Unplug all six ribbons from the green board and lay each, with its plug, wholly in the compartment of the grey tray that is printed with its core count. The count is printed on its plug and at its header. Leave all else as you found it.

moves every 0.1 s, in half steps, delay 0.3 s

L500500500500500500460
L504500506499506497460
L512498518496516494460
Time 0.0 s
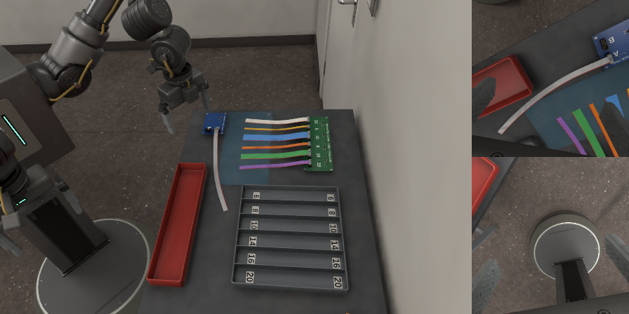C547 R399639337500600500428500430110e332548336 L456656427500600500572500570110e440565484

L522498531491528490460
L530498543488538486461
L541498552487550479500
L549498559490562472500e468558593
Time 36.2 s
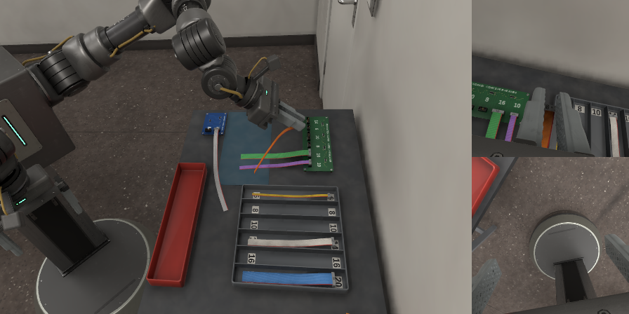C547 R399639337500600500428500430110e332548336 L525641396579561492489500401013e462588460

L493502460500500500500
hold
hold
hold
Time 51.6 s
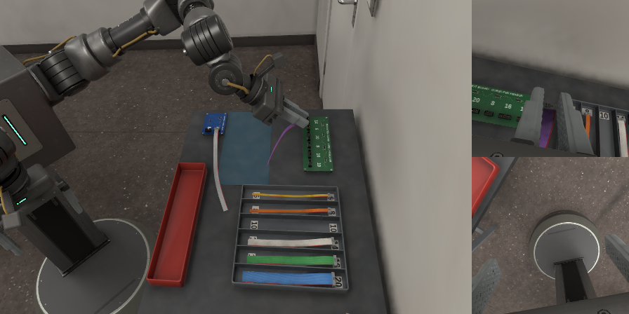C547 R400639337500600500428500430110e332548336 L528642401578562491489500401016e463592465

L479506394e486486392
L481506410e479482405
L484502430e481486427
L489500463
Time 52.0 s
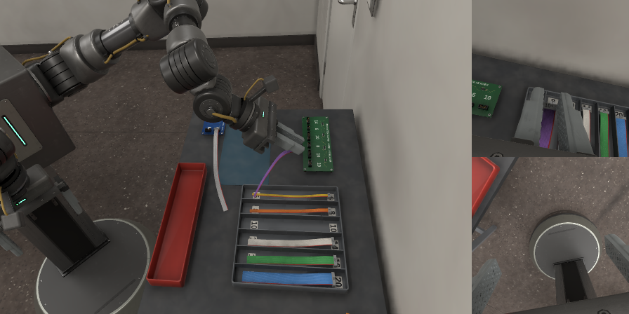C547 R400639337500600500428500430110e332548336 L523641379578562492490500401016e462585443

L496500488
hold
hold
hold
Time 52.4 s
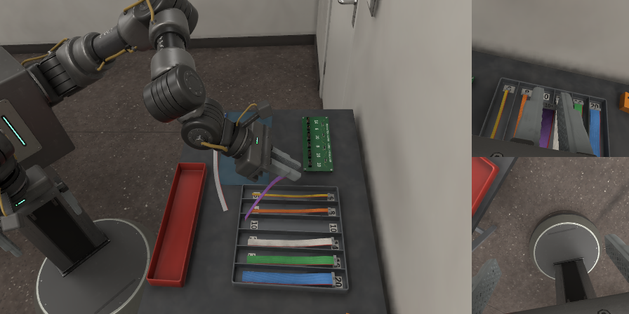C547 R399639337500600500428500430110e332548336 L519642364578562492489501401016e458583427

hold
L503520499
L509542499
L527564498
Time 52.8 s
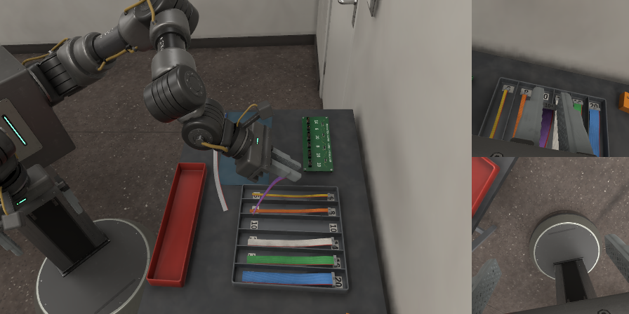C547 R400639337500600500428500430110e332548336 L519642364578562492489500401016e458583428

L545574495
L557578493
L561578493e522570488
L560580492498500499500e521574487
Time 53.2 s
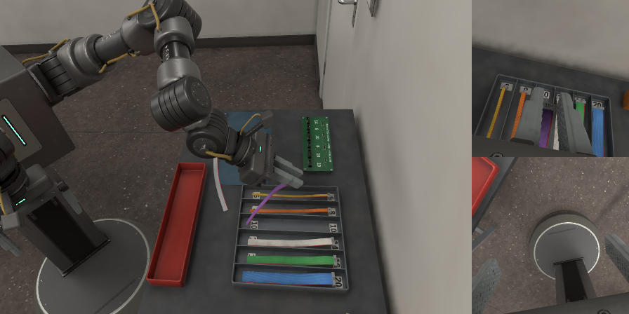C547 R399639337500600500428500430110e332548336 L521649364578562492489500401016e460587426

L555584493e519580486
L544584492e514572482
L535582495e509564484
L521564496
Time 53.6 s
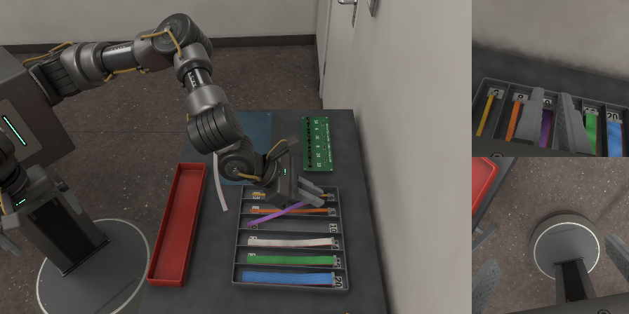C547 R399639337500600500428500430110e332548336 L533665362578562492490500401016e464601423

L509546499500500500510
L503524499500500500505
hold
hold
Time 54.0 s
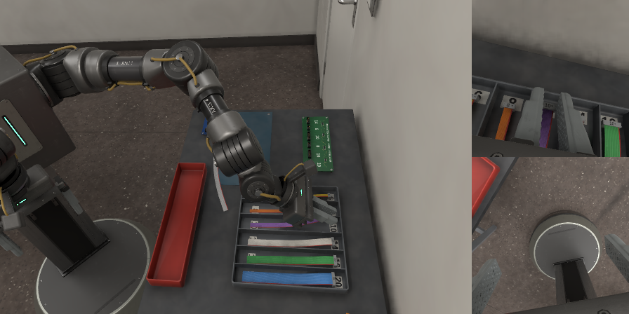C547 R400639337500600500428500430110e332549336 L541681361578562492490500401016e466613420

hold
hold
L497474501
L492448503
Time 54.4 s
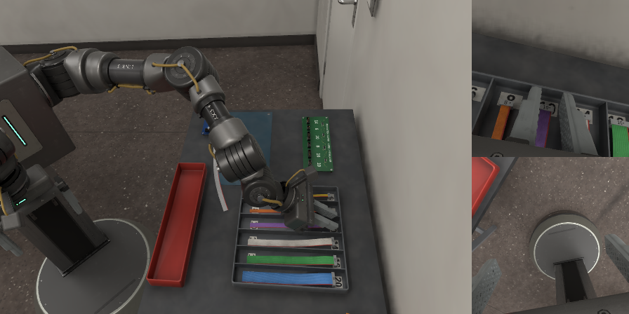C547 R399639337500600500428500430110e332549336 L541684361578562492490500401021e466616419

L471426512
L446420525500500500540
L430420534500500500540
L424426536500500500540
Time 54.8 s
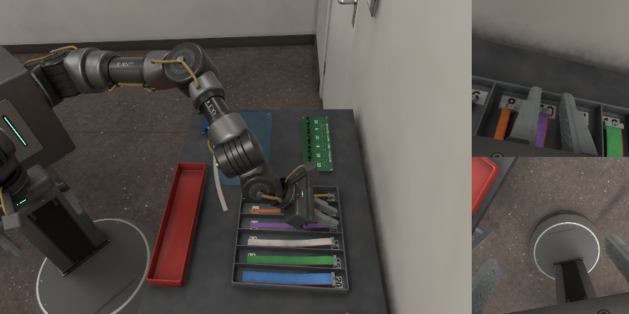C547 R400639337500600500428500430110e332549336 L541681361578562492490500401021e466613420

L433440531502500501540
L447454523502500501540e493460523
L470476514502500501529
hold
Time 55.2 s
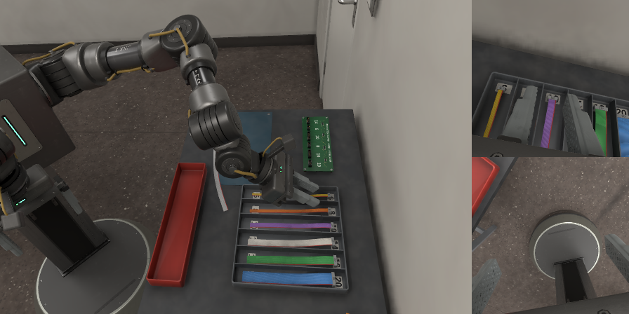C547 R399639337500600500428500430110e332549336 L528664367578561491489499401036e466601430

L499500502
hold
hold
hold
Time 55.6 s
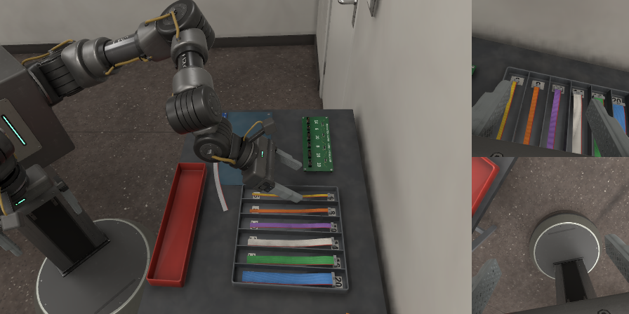C547 R399639337500600500428500430110e332548336 L521658370578561491489500401080e465596434

hold
hold
hold
hold
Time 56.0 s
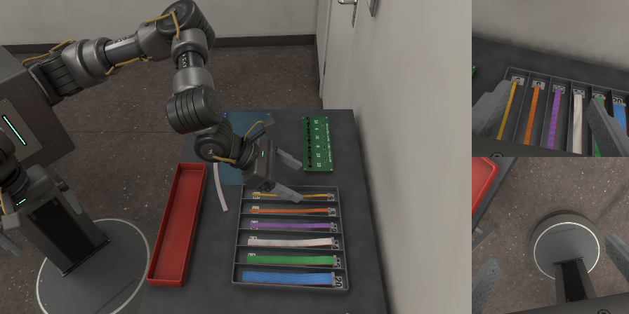C547 R399639337500600500428500430110e332548336 L521658370578562492489500401080e465596434

hold
hold
hold
hold
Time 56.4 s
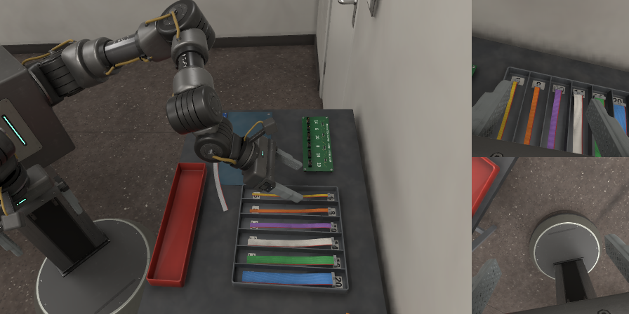C547 R399639337500600500428500430110e332548336 L521658370578562492489500401080e465596434

hold
hold
hold
hold
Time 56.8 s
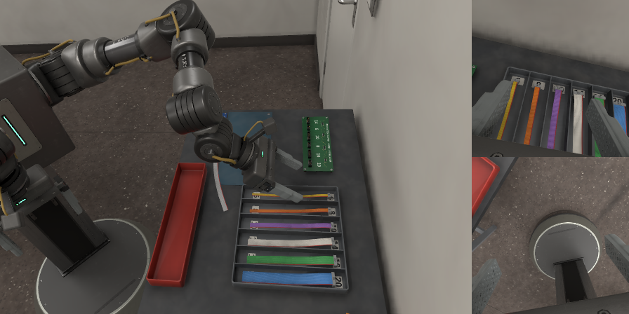C547 R399639337500600500428500430110e332548336 L521658370578562492489500401080e465596434

done
